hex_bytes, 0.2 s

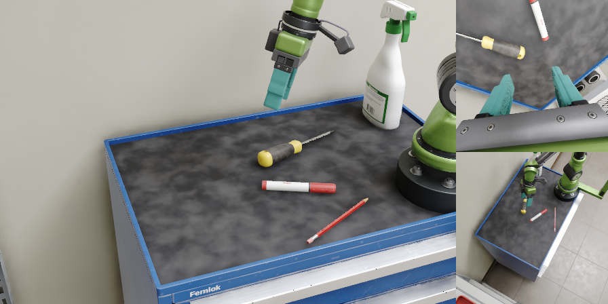R 90 513 1001, -26 96 -12, -29 -19 -94, 62. Camera 672, 0 53 85, 100 0 0

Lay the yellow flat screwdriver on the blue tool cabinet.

81D79A8956FD7C8C7C572
